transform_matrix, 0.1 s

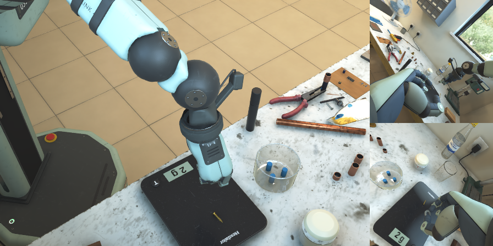R 581 -357 131, -20 39 -90, 55 -72 -43, 4, tips 15 26 90, 15 49 92, 5 36 58, -8 35 51. L 414 -160 239, 7 -100 -1, -96 -7 26, 16, tips 14 -20 91, 14 -59 92, 5 -37 62, -9 -34 55. Camera 598 -791 733, -9 66 -75, 99 14 0
right matrix: 0.812 0.549 -0.197 0.581 0.579 -0.718 0.387 -0.357 0.071 -0.428 -0.901 0.131; gripper: 0.004; thumb: 0.015 0.026 0.090; index: 0.015 0.049 0.092; middle: 0.005 0.036 0.058; ring: -0.008 0.035 0.051
left matrix: 0.257 -0.964 0.072 0.414 0.011 -0.072 -0.997 -0.160 0.966 0.257 -0.007 0.239; gripper: 0.016; thumb: 0.014 -0.020 0.091; index: 0.014 -0.059 0.092; middle: 0.005 -0.037 0.062; ring: -0.009 -0.034 0.055

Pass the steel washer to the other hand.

right matrix: 0.876 0.411 -0.252 0.553 0.478 -0.676 0.561 -0.338 0.061 -0.612 -0.789 0.157; gripper: 0.000; thumb: 0.015 0.029 0.089; index: 0.016 0.047 0.090; middle: 0.005 0.036 0.059
left matrix: 0.257 -0.964 0.073 0.414 0.011 -0.072 -0.997 -0.160 0.966 0.257 -0.008 0.239; thumb: 0.014 -0.019 0.091; index: 0.014 -0.060 0.091; middle: 0.005 -0.037 0.063
